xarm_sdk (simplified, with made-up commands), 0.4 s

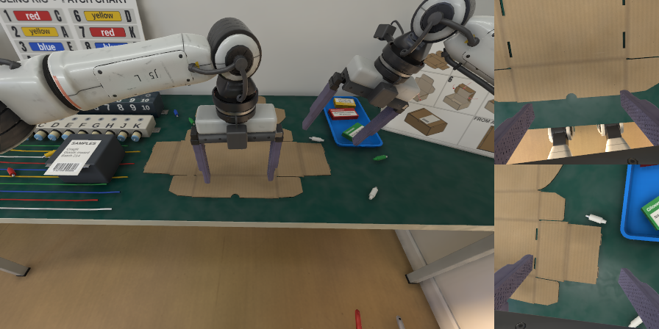R 537 -232 911, 16 27 -95, -13 -95 -29, 128. L 440 -1 877, 0 0 -100, 0 -100 0, 128. Base. Head -3 49. Camera 148 -4 1243, 66 -3 -75, -5 -100 0
right.set_servo_cartesian([536.9, -231.9, 910.8, -162.7, -6.9, -9.9])
right.set_gripper_position(850)
left.set_servo_cartesian([440.2, -0.8, 877.0, -179.9, 0.0, 0.0])
left.set_gripper_position(850)
base.move(0.0, 0.0, 0.0)
head.move(-2.9, 48.6)

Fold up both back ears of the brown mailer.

right.set_servo_cartesian([571.9, -199.6, 946.1, -171.6, -13.7, -6.0])
left.set_servo_cartesian([440.1, -0.7, 877.1, -180.0, 0.0, 0.0])
